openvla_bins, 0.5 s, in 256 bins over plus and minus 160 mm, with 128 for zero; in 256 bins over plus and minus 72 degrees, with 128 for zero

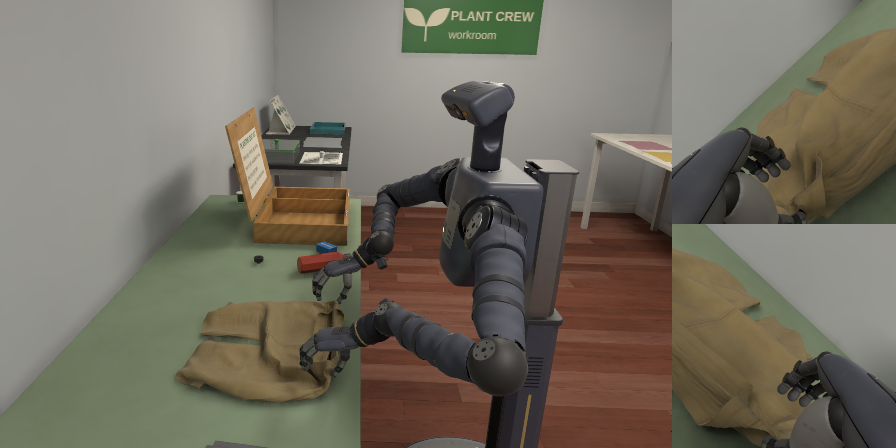R -19 217 1577, -29 92 27, -94 -22 -27, 47, tips 15 16 124, 21 78 125, 4 78 125, -13 78 122, -28 81 109. L -32 332 1253, -29 88 38, 92 36 -14, 47, tips 15 -16 125, 21 -78 125, 4 -78 125, -12 -79 121, -28 -81 109. Base. Camera 1588, 2 -94 -33

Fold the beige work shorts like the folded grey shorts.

99 58 122 132 125 112 155 128 126 128 128 131 128 128 131 128 128 131 128 128 131 128 98 68 93 123 141 117 156 128 131 128 128 125 128 128 125 128 128 125 128 128 125 128 128 128 128
